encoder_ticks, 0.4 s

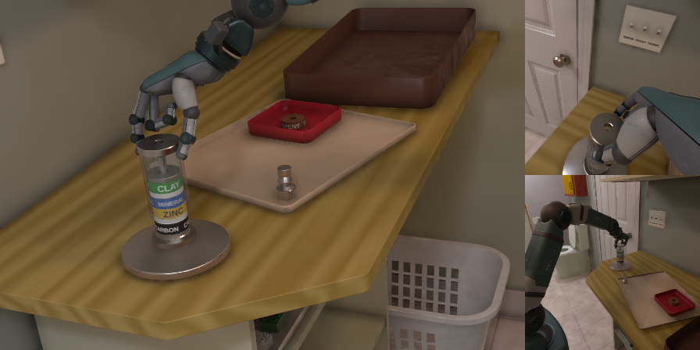R joints -15 29 84 22 42, 721 217 163, 14 45 -88, 96 -29 0, 34, tips 15 13 124, 15 79 126, 6 45 63. Torso joints 530. Base. Camera 374 1159 565, 20 -89 -42, -98 -17 -10
1873,2379,3000,2296,2525,34,15,13,124,15,79,126,6,45,63,530,0,0,2048

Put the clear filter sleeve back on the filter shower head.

1873,2381,3007,2288,2525,19,16,30,122,17,63,123,6,45,63,530,0,0,2048
